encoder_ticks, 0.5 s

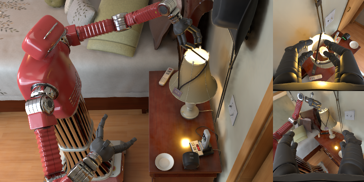R joints 20 52 38 107 -59 92 -97, 403 -399 1318, 46 87 -19, 77 -50 -40, 126, tips 18 -74 147, 18 74 147, -18 74 147, -18 -74 147. L joints 95 15 -50 53 -115 82 -106, 759 106 1323, 58 -34 -74, -67 -71 -19, 29, tips 18 22 147, 18 -23 147, -18 -23 147, -18 23 147. Torso joints 515. Camera 564 -988 2263, -7 64 -76, 100 3 -7
2272,2645,2476,3260,1380,3096,939,126,18,-74,147,18,74,147,-18,74,147,-18,-74,147,3133,2217,1477,2652,738,2981,845,29,18,22,147,18,-23,147,-18,-23,147,-18,23,147,515

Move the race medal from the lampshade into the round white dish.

2270,2642,2477,3260,1379,3097,937,126,18,-74,147,18,74,147,-18,74,147,-18,-74,147,3096,2169,1480,2573,701,2917,811,25,18,20,147,18,-21,147,-18,-21,147,-18,21,147,517
